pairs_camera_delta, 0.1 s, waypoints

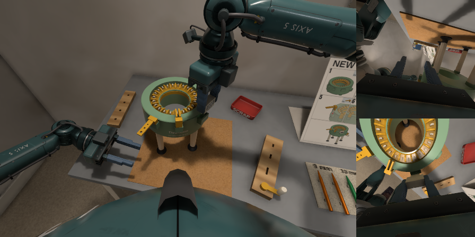R 73 -41 431, -1 66 76, 66 -56 49, 43. L -135 108 518, 95 32 4, 22 -73 64, 48. Base. Head 0 49. Camera 551, 0 -66 -75

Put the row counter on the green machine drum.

R: position x=+0 y=+4 z=+6 grip=-10 | L: position x=+0 y=+0 z=+0 | base forward=-1 left=+0 turn_left=+0.0 | head pan=+0.1 tilt=-0.6
